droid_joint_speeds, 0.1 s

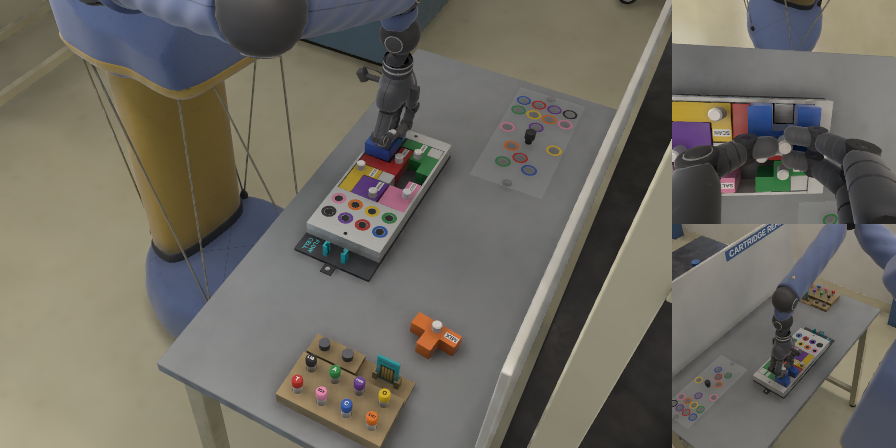R joints 108 15 -110 124 -64 6 98, 542 72 922, -3 6 -100, -17 98 6, 3, tips 0 -17 158, 15 9 160, -15 9 159. Torso joints 674. Base. Camera 1200 -902 1916, -43 52 -74, 76 65 1

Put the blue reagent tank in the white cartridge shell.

[-0.04, 0.00, -0.02, -0.01, 0.01, -0.05, -0.01, 1.00, 0.000, 0.000, 0.000, 0.000, 0.000, 0.000, 0.000, 0.000, 0.000, 0.000, 0.000, 0.000, 0.00]
